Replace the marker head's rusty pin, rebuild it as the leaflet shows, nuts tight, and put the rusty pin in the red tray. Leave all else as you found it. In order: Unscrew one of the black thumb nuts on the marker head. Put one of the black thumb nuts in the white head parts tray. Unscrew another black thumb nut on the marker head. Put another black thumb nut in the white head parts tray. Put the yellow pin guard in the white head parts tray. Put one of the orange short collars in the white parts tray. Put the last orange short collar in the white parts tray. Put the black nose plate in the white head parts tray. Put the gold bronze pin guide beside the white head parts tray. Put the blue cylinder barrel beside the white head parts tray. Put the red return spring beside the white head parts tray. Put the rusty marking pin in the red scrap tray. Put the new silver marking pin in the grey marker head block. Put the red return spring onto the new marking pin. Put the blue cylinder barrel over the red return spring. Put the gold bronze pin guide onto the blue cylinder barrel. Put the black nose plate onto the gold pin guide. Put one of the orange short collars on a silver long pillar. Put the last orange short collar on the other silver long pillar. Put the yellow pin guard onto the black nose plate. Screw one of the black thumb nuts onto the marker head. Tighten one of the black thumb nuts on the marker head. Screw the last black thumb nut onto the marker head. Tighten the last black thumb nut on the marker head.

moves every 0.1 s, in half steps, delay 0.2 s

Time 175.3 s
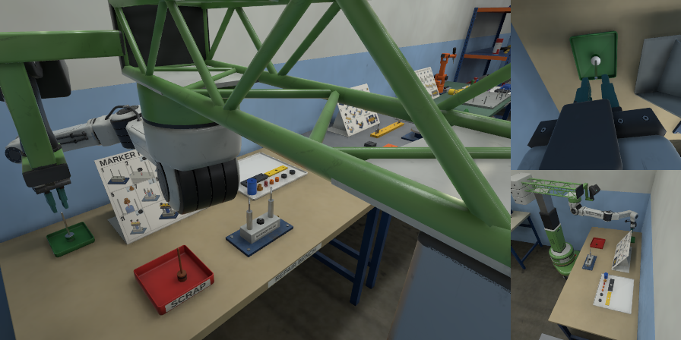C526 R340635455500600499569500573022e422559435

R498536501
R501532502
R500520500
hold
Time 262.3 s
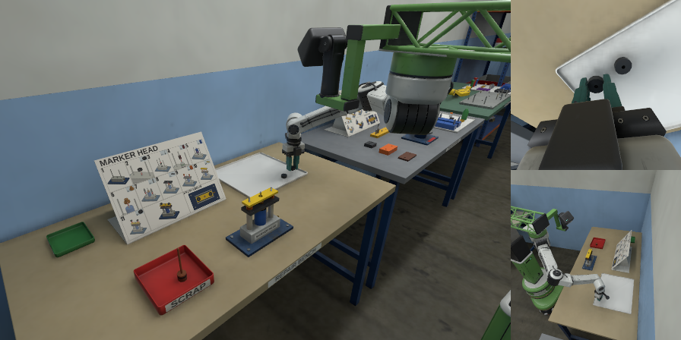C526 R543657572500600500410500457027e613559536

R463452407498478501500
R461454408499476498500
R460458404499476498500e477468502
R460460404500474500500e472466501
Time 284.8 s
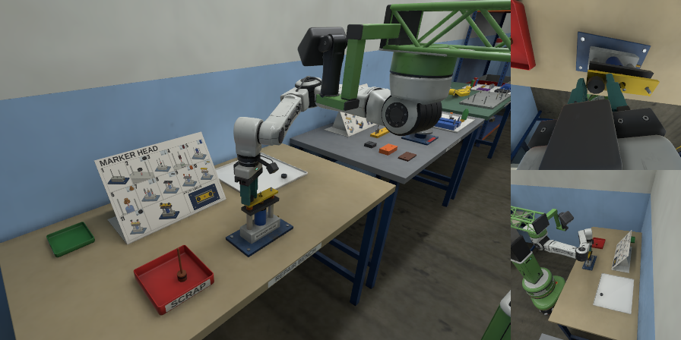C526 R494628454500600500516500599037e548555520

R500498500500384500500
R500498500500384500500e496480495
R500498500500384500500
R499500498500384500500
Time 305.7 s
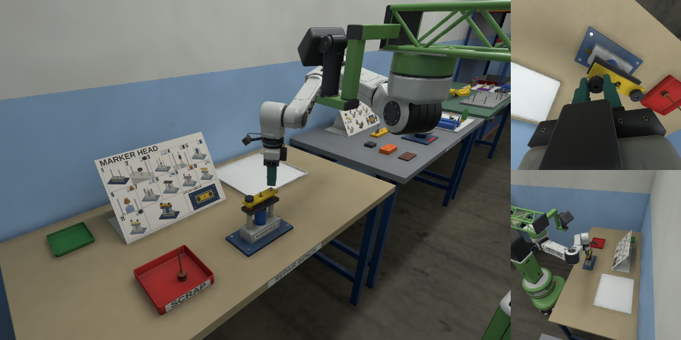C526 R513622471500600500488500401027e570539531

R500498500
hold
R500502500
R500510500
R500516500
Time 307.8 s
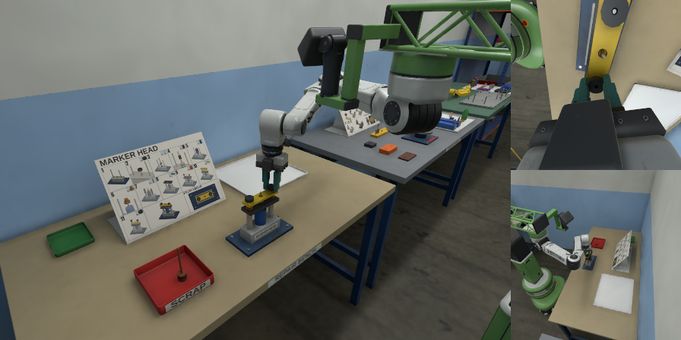C526 R513627471500600500429500570027e571555532

R502502499500616500500
R502502499500616500500e504524500
R502502499500616500500
R502502499500616500500
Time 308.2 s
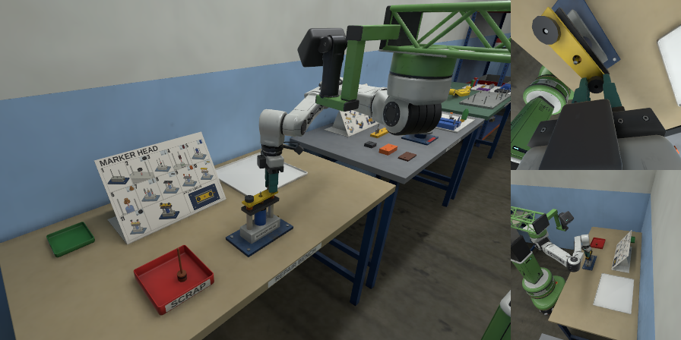C526 R512627471500600500505500600027e572559532

R502502499500616500500e504524498
R502502499500616500500
R502502499500616500500
R502502499500616500500e505528498
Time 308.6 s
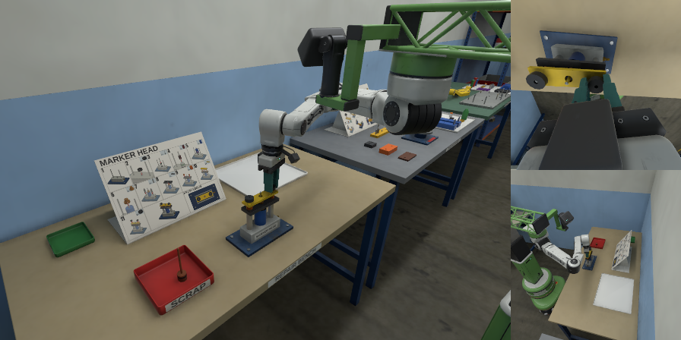C526 R513627471500600500571500571027e573564532

R502502499500616500500
R502502499500592500500
R502502499500546500500
hold
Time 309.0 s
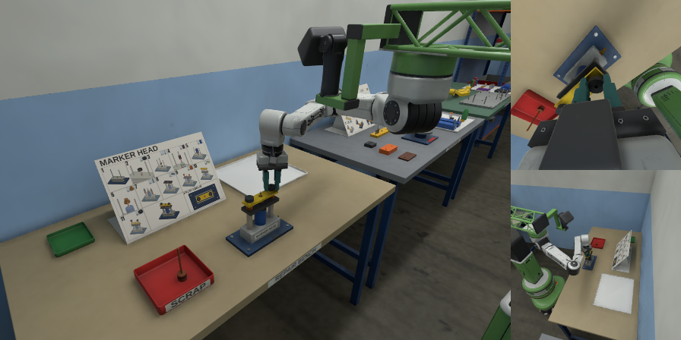C526 R513627471500600500600500500027e574570531

hold
R501502497500500500510
hold
hold
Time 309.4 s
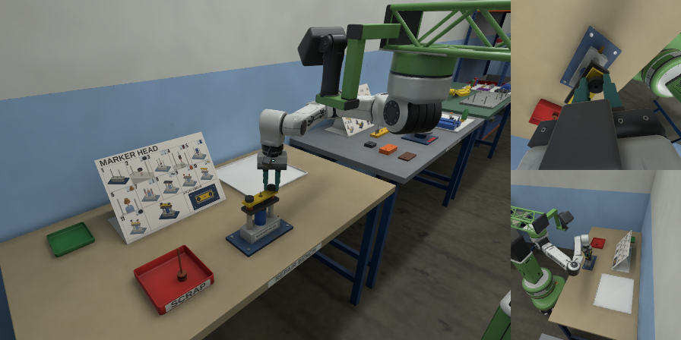C526 R513627471500600500600500494027e574570531

R500502500
R500500500500492500500
R500498500500452500500e497480503
R500498500500410500500
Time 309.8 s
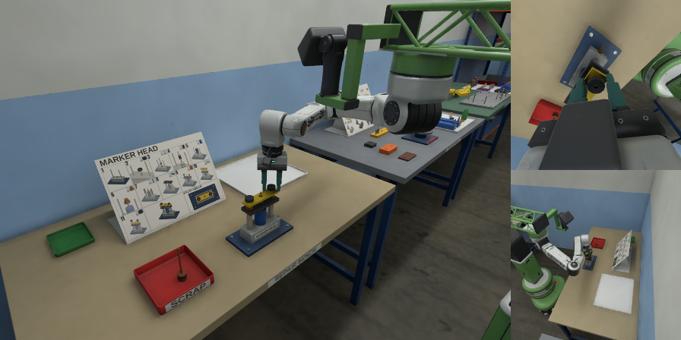C526 R513627471500600500600500500037e574571531

R500498500500388500500
R500500500500384500500e497474503
R500500500500384500500
R500500500500384500500
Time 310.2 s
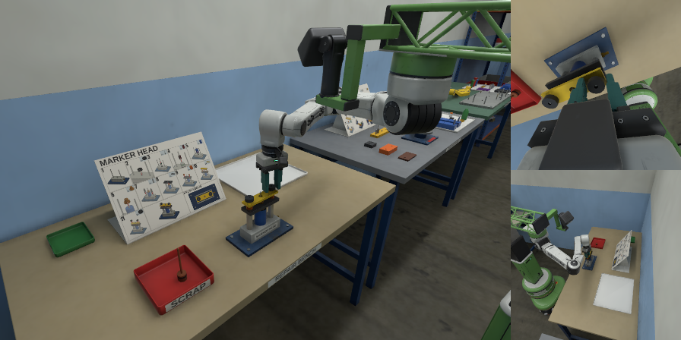C526 R513627471500600500570500572037e573565532

R500498500500384500500e496474502
R500498500500384500500
R502500499500384500500e496468502
R502500499500386500500
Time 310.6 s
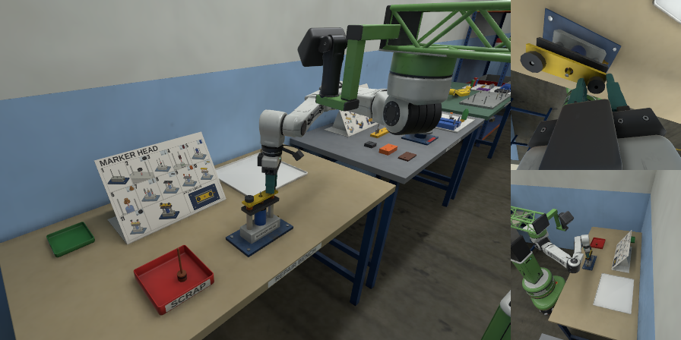C526 R513627471500600500492500600037e572560532

R500498500500386500500
R500498500500384500500
R500500500500384500500e493476499
R500500500500384500500
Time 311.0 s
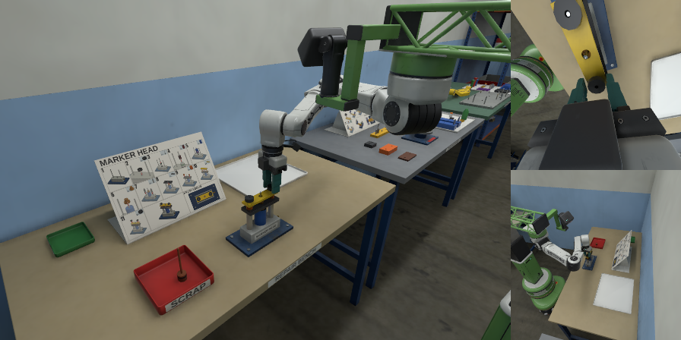C526 R513627471500600500427500569037e572555532

R500500500500384500500
R500498500500384500500e495474498
R500498500500384500500
R500500500500384500500
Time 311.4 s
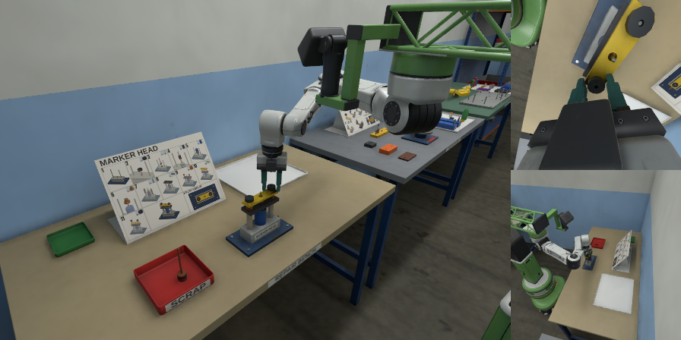C526 R513627471500600500402500481037e571550532

R502500499500384500500e497478499
R500498500500384500500
R500498500500384500500
R500500500500384500500e497482497
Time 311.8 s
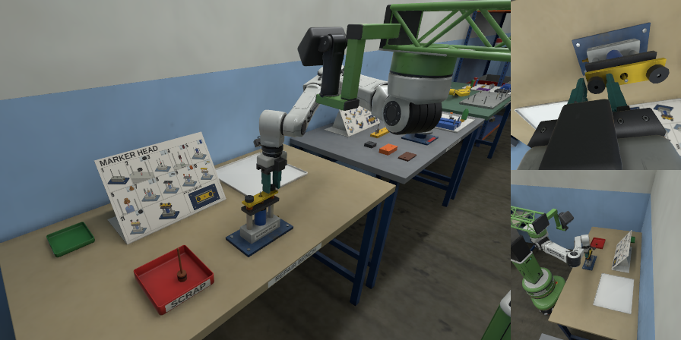C526 R513627471500600500441500419037e569545531

R502500499498384501500
R500500500498384501500
R500498500500384500500e497480497
R500498500500392500500
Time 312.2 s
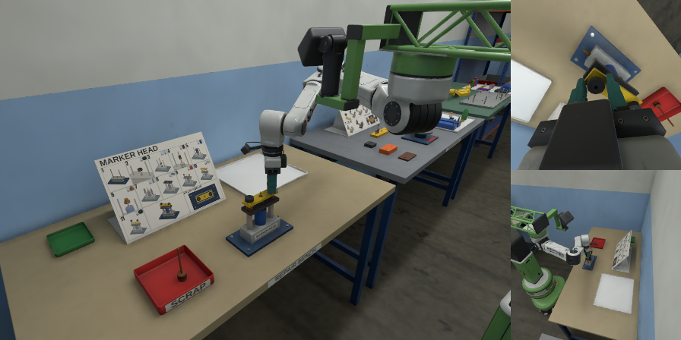C526 R513627471500600500521500402037e569542531

R500500500500432500500
R500500500500474500500
hold
hold
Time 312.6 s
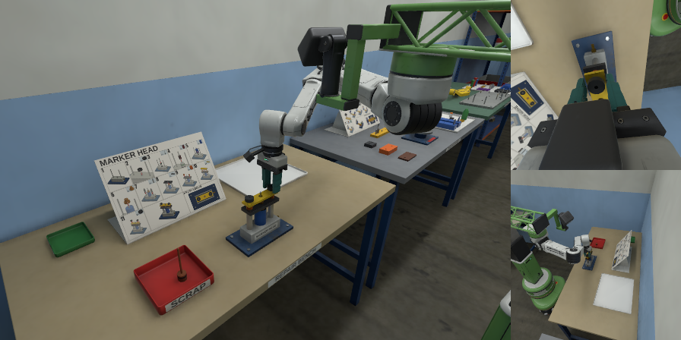C526 R513627471500600500567500426037e568540530

hold
R500500500500500500463
hold
hold
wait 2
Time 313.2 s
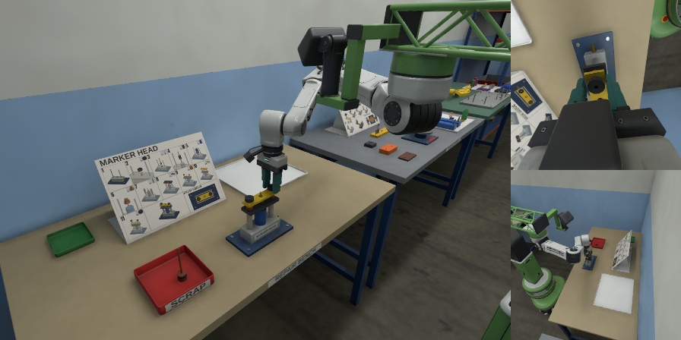C526 R513627471500600500567500426028e568540530

hold
R500500500500526500500e500498500
R500500500500570500500
R500500500500604500500
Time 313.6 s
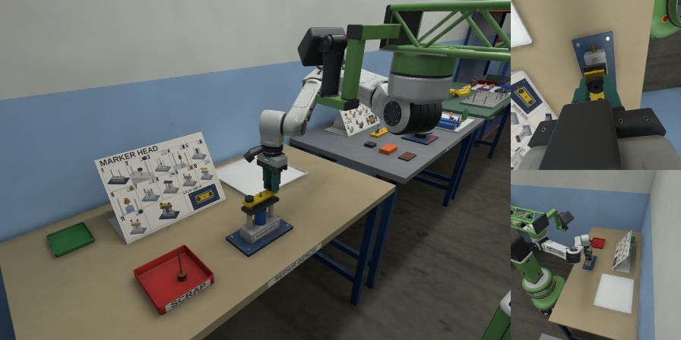C526 R513627471500600500565500424027e568540530

R500500500500614500500e507518506
R500500500500616500500
R500500500500616500500
R500500500500616500500e503514503
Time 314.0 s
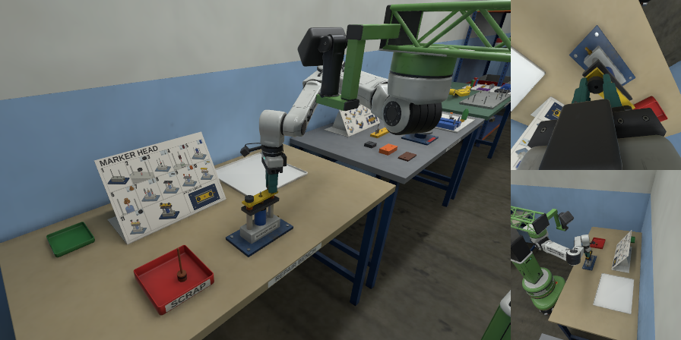C526 R513627471500600500498500400027e569544531

R500500500500616500500
R500500500500616500500
R500500500500616500500
R500500500500616500500e503516501
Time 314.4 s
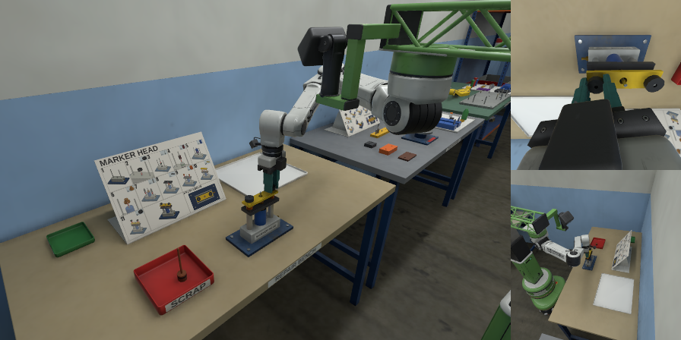C526 R513627471500600500424500435027e570548532

R500500500500616500500
R500500500500616500500
R500500500500616500500
R500500500500616500500e505520502
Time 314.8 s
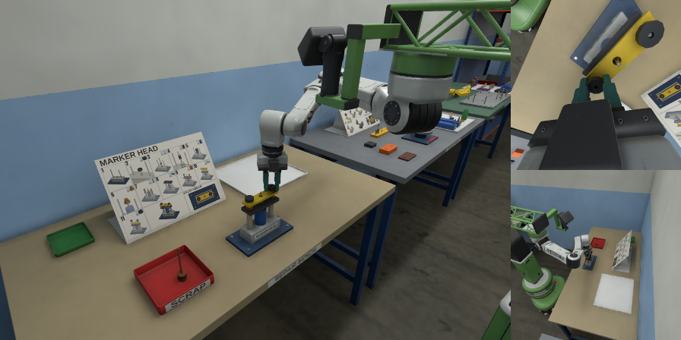C526 R513627471500600500401500514027e571552532

R500500500500616500500
R500500500500616500500
R500500500500616500500e502522499
R500500500500616500500
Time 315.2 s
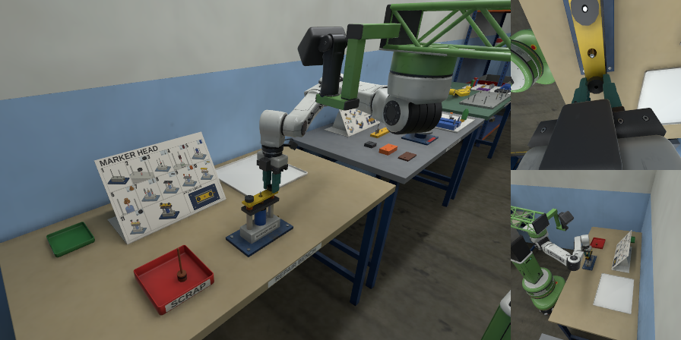C526 R513627471500600500454500589027e572557532

R500500500500616500500
R500500500500616500500e501522497
R500500500500616500500
R500500500500616500500
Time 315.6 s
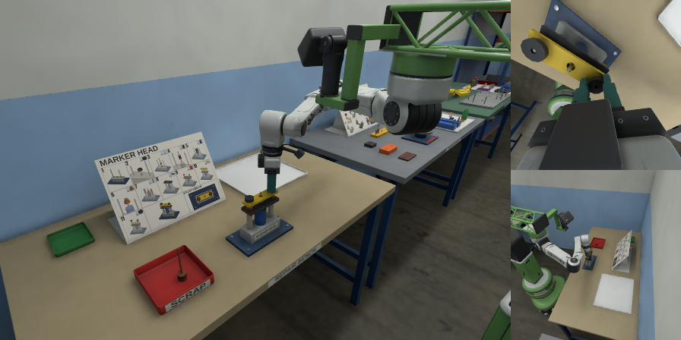C526 R513627471500600500525500597027e573562532

R500500500500616500500e504524498
R500500500500616500500
R500500500500616500500
R500500500500590500500e504518498
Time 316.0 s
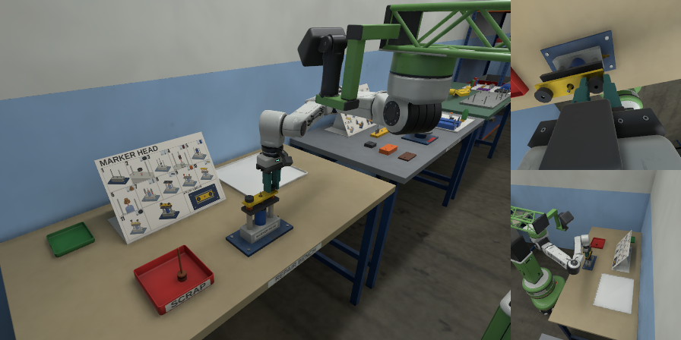C526 R513627471500600500589500545027e573567532

R500500500500546500500
hold
hold
hold
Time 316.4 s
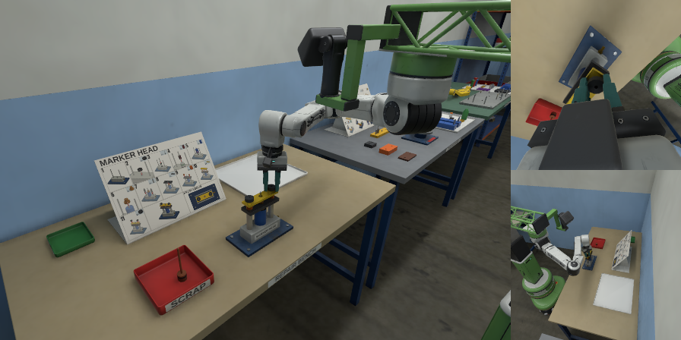C526 R513628471500600500600500495027e574570531

R500500500500498500510
hold
R500500500500500500500
hold
hold
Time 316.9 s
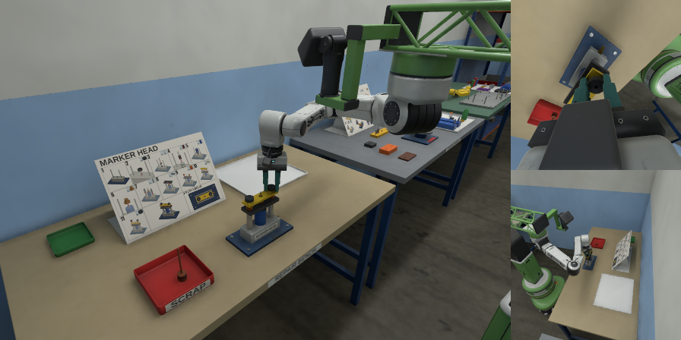C526 R513628471500600500600500495027e574570531

hold
R502498499500474500500
R502498499500430500500
R500498500500398500500e497476503
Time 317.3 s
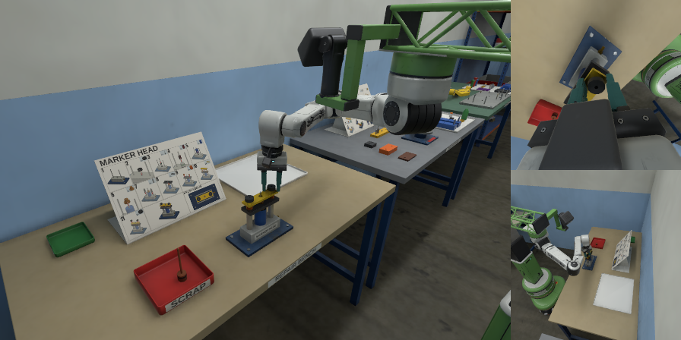C526 R513628471500600500600500497037e574570531

R499500498500386500500
R500500500500384500500e497472503
R500500500500384500500
R500498500500384500500
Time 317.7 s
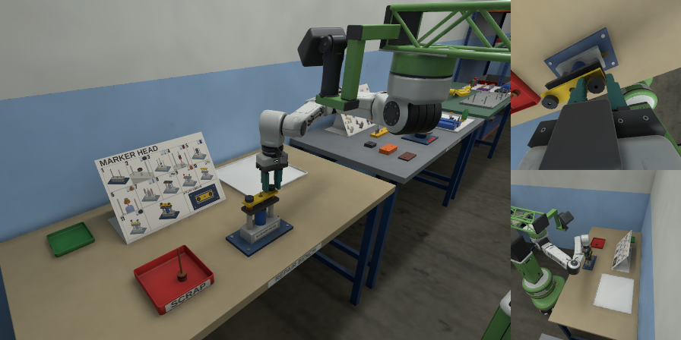C526 R513628471500600500577500564037e573565532

R500500500500384500500e496472502
R500500500500384500500
R500498500500384500500
R500498500500384500500e496474500
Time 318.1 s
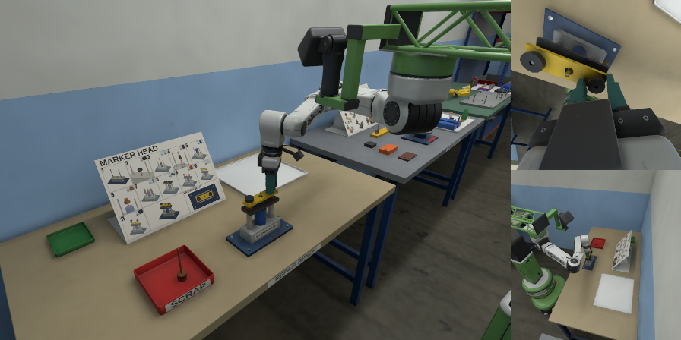C526 R513628471500600500503500600037e572559532

R502500499500384500500
R502500499500384500500
R500498500500384500500e496478500
R500498500500384500500
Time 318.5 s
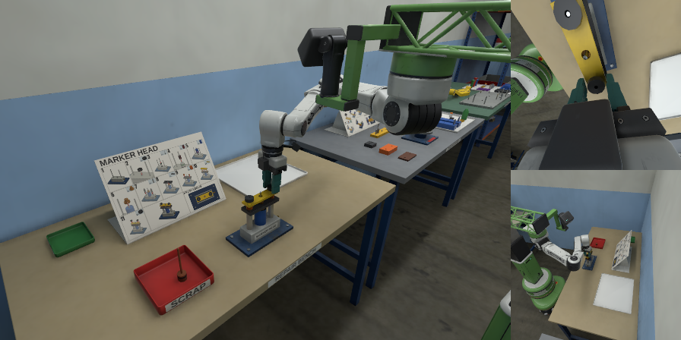C526 R513628471500600500427500568037e572555532

R500500500500384500500e491472495
R500500500500384500500
R500498500500384500500
R500498500500384500500
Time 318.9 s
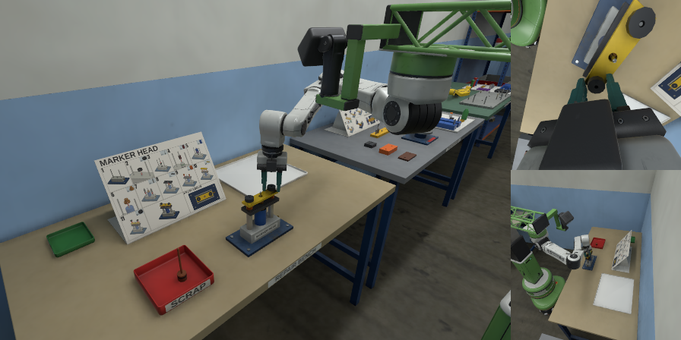C526 R513628471500600500400500490037e570549532

R500500500500384500500e494478496
R500500500500384500500
R502500499500386500500
R502498499500386500500e497478497
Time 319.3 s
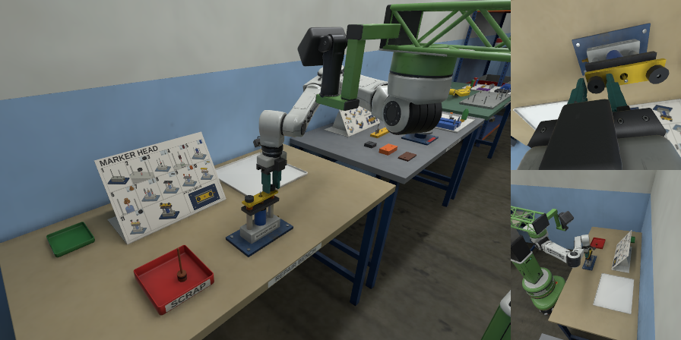C526 R513628471500600500450500413037e569545531

R500498500498384501500
R500498500498384501500e498478496
R500500500500384500500
R500500500500408500500
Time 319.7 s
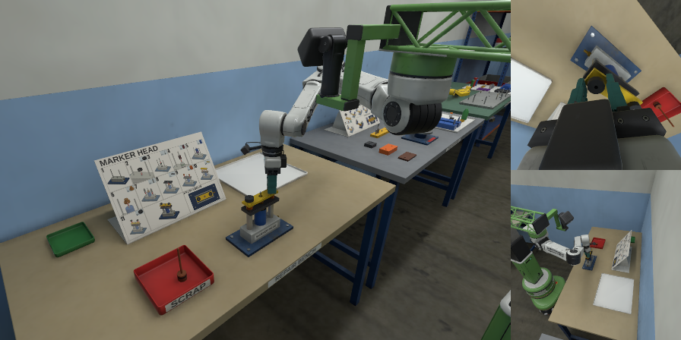C526 R513627471500600500521500402037e569541531

R500500500500454500500
hold
hold
hold
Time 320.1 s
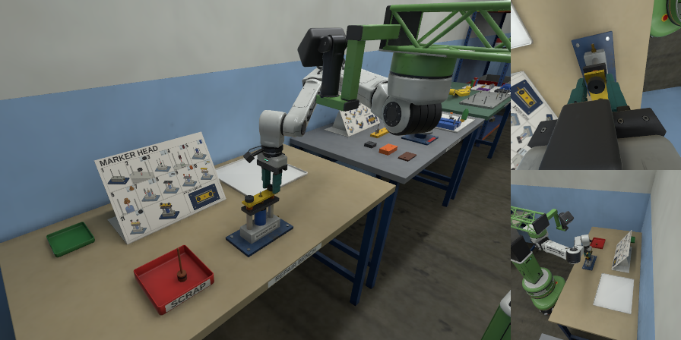C526 R513628471500600500567500426037e568540530

R500498500500500500463
hold
hold
R500500500
hold
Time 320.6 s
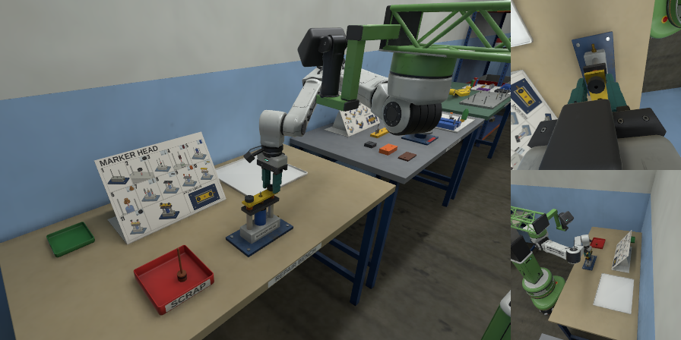C526 R513627471500600500567500426028e568540530

hold
R500500500500526500500
R500500500500570500500e503508503
R500500500500602500500
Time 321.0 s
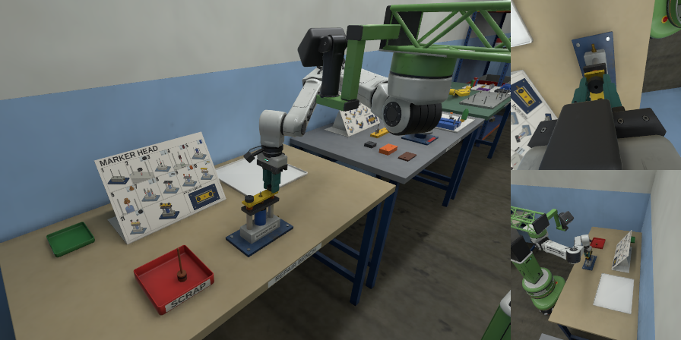C526 R513627471500600500556500417027e568540530

R500500500500614500500
R500500500500616500500e503516503
R500500500500616500500
R500500500500616500500
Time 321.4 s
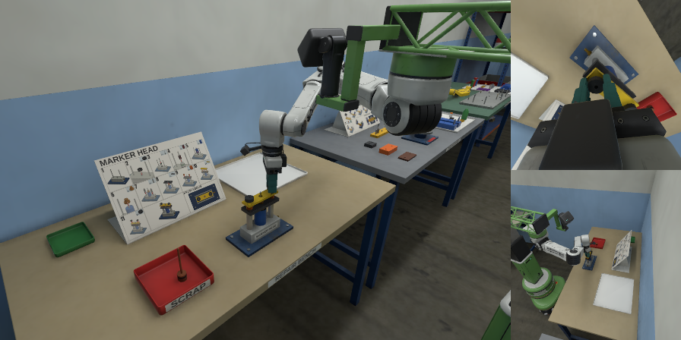C526 R513627471500600500478500402027e569543531

R500500500500616500500e503518503
R500500500500616500500
R500500500500616500500
R500500500500616500500e506522504
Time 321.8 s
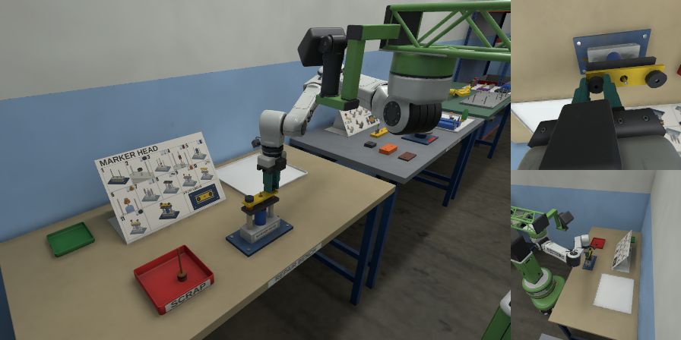C526 R513627471500600500412500452027e570547532

R500500500500616500500
R500500500500616500500
R500500500500616500500e503520501
R500500500500616500500
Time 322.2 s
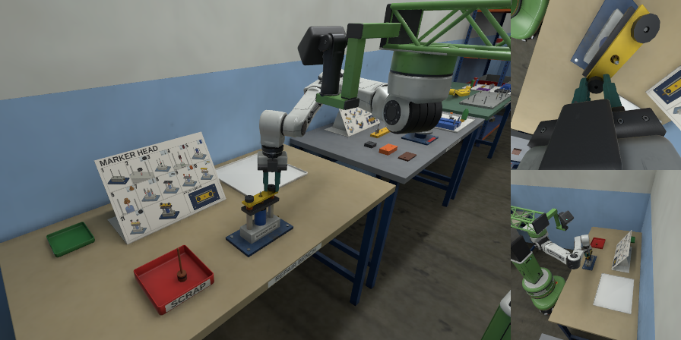C526 R513627471500600500406500533027e571553532

R500500500500616500500
R500500500500616500500e502522499
R500500500500616500500
R502500499500616500500e504522500
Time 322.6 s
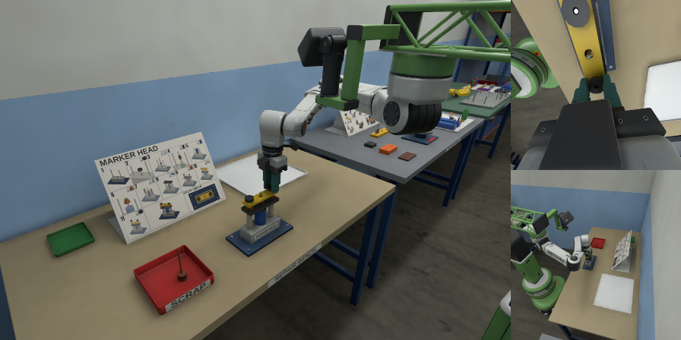C526 R513628471500600500453500588027e572557532

R502500499500616500500
R502500499500616500500e501522497
R502500499500616500500
R502500499500616500500
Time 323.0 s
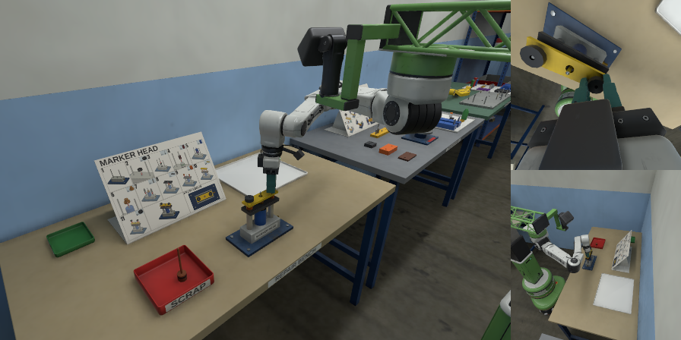C526 R513628471500600500535500594027e573562532

R502500499500616500500e503528497
R502500499500616500500
R502500499500616500500e503524497
R502500499500590500500
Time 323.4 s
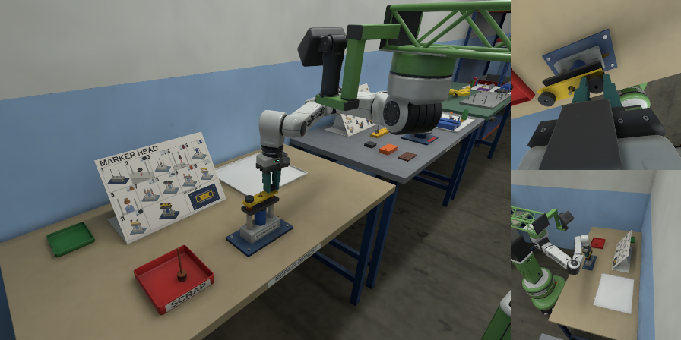C526 R513628471500600500597500526027e574568532

R502500499500546500500
hold
hold
hold
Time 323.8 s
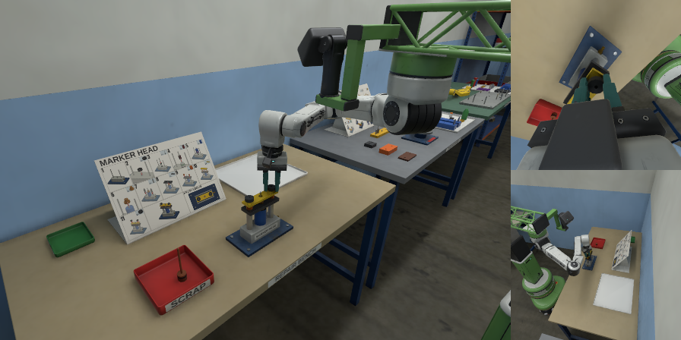C526 R513628471500600500600500495027e574571531

R500500500500498500510
hold
hold
hold
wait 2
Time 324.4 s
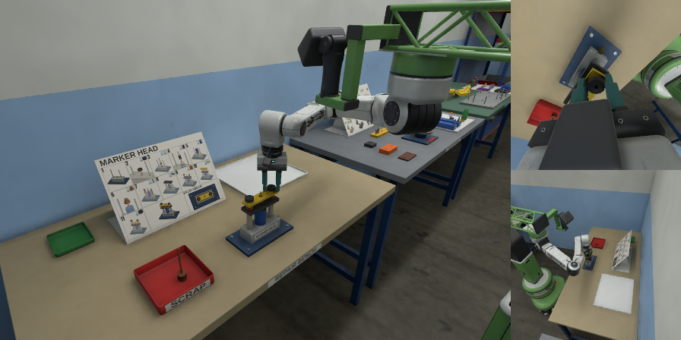C526 R513628471500600500600500496037e574571531

R501500497500476500500
R501500497500430500500e497480503
R500498500500396500500
R500498500500386500500
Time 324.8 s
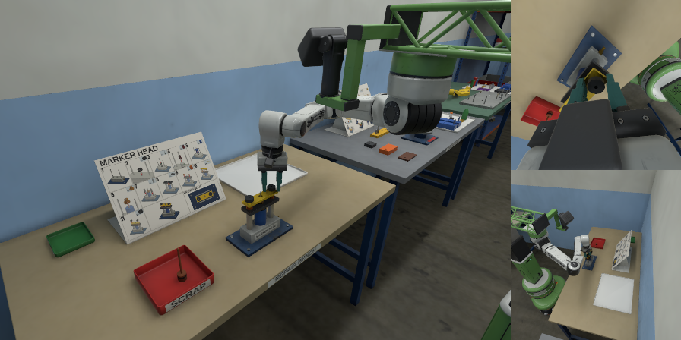C526 R513628471500600500596500528037e574569531

R500500500500384500500e497472503
R500500500500384500500
R500498500500384500500
R500498500499384498500e496474502
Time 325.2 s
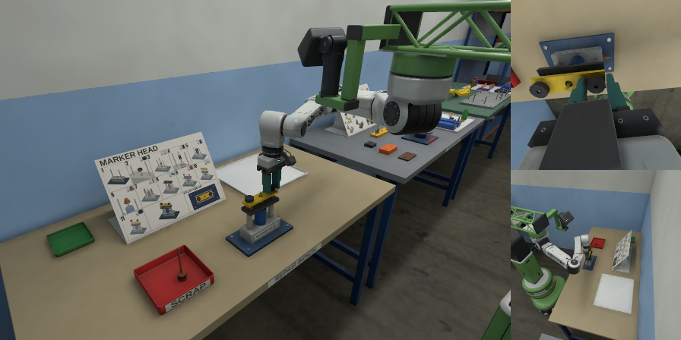C526 R513628471500600500552500585037e573563532

R500500500499384498500
R500500500500384500500e493472499
R502500499500384500500
R500498500500384500500
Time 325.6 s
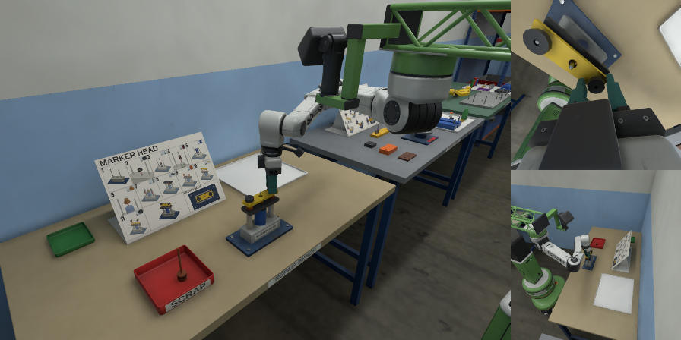C526 R513628471500600500461500592037e572558532

R500500500500384500500e496474500
R500500500500384500500
R502498499500384500500
R500498500500386500500e498476501
